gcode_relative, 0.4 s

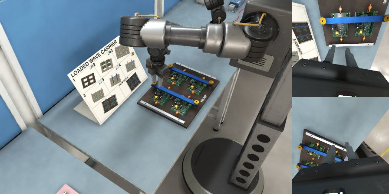R 300 -200 161, 0 1 -100, -82 -57 -1, 32. L 436 199 163, 0 0 -100, -94 35 0, 32. Base. Camera 19 1041 1049, 34 -60 -73, -87 -49 -1

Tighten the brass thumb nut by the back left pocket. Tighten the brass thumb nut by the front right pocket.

M2
